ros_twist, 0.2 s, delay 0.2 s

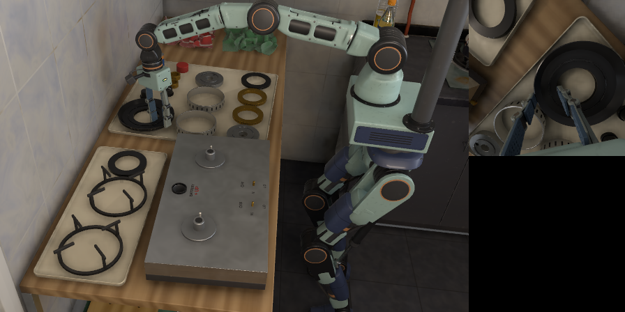R 696 25 835, -10 6 -99, 86 -50 -12, 51. Base. Camera 302 1352 1785, 8 -78 -62, -99 -15 5

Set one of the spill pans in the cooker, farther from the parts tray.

twist: {linear: {x: -0.001, y: 0.007, z: 0.110}, angular: {x: 0.00, y: 0.00, z: 0.00}}
gripper: {position: 0.042}
cmd_vel: {linear: {x: 0.000, y: 0.000}, angular: {z: 0.00}}
